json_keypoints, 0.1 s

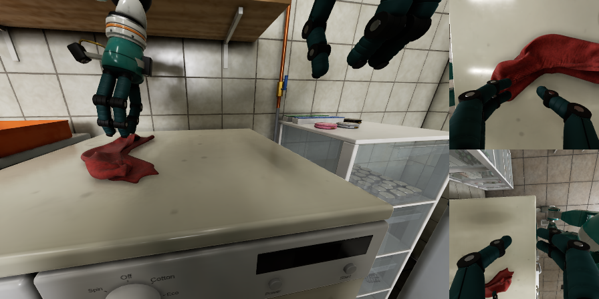R 346 -169 165, 0 0 -100, -100 0 0, 40, tips 0 -29 146, 12 28 146, -12 28 146. L 511 125 72, -11 16 -98, 99 1 -11, 40, tips 0 29 146, 12 -28 147, -12 -28 147. Base. Head -10 18. Camera 190 -16 120, 94 -16 -31, -17 -99 0
{"right": {"points": [344.9, -168.7, 284.7, 375.5, -169.4, 164.9, 315.5, -169.1, 164.6], "thumb": [0.0, -29.2, 145.7], "index": [11.5, 28.0, 146.3], "middle": [-11.5, 27.9, 146.2]}, "left": {"points": [523.7, 106.1, 189.6, 541.1, 125.7, 68.7, 481.0, 125.2, 75.1], "thumb": [0.0, 29.2, 145.5], "index": [11.5, -28.3, 146.6], "middle": [-11.5, -28.3, 146.6]}, "base": [0.0, 0.0, 0.000], "head": [-0.173, 0.313]}

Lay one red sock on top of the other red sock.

{"right": {"points": [345.1, -168.5, 284.6, 375.4, -169.2, 164.8, 315.8, -168.9, 164.5], "thumb": [0.0, -28.9, 145.6], "index": [11.5, 27.9, 146.4], "middle": [-11.5, 27.8, 146.2]}, "left": {"points": [508.7, 104.7, 189.2, 527.0, 125.4, 68.5, 467.2, 115.5, 73.1], "thumb": [0.0, 29.7, 145.3], "index": [11.5, -28.5, 146.5], "middle": [-11.5, -28.2, 146.6]}}
